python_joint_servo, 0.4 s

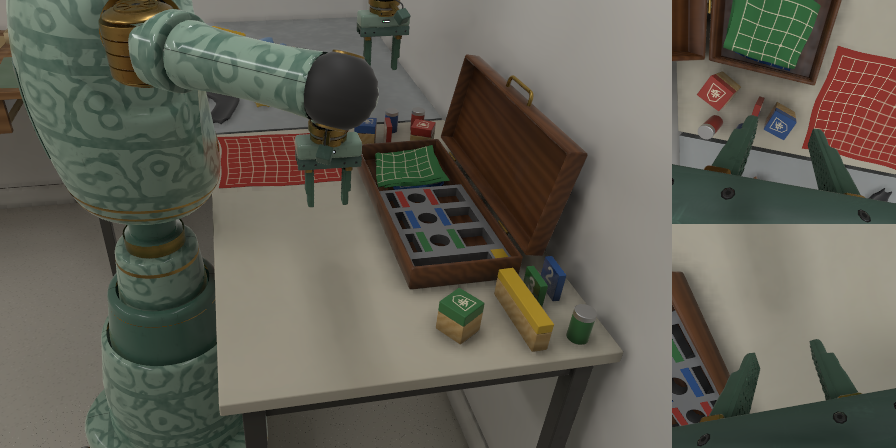R joints 98 49 -117 131 -130 83 -24, 328 -196 943, 0 0 -100, -100 9 0, 52. L joints 97 32 -94 79 -122 105 -80, 551 192 1042, 0 0 -100, -100 7 0, 52. Torso joints 380. Base. Camera 93 -1129 1537, 22 80 -56, 97 -25 1
right.servo_j([1.707, 0.862, -2.048, 2.294, -2.264, 1.452, -0.428])
right.gripper.move(0.052)
left.servo_j([1.688, 0.551, -1.646, 1.375, -2.121, 1.835, -1.395])
left.gripper.move(0.052)
torso.move(0.380)
base.move(0.000, 0.000, 0.000)

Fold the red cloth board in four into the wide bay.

right.servo_j([1.706, 0.860, -2.048, 2.292, -2.263, 1.452, -0.427])
left.servo_j([1.687, 0.551, -1.646, 1.374, -2.121, 1.834, -1.397])
base.move(0.000, 0.017, 0.001)
